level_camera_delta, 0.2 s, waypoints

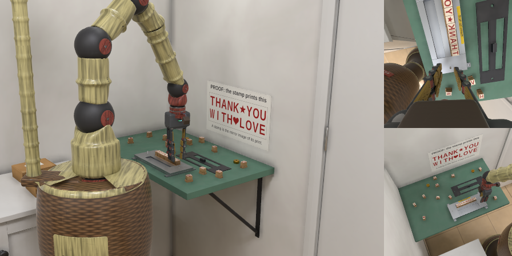R -56 648 1856, -1 100 0, 88 1 48, 34. Camera 723, 0 28 96, 100 -1 0

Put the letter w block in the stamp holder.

R527500448499505499500
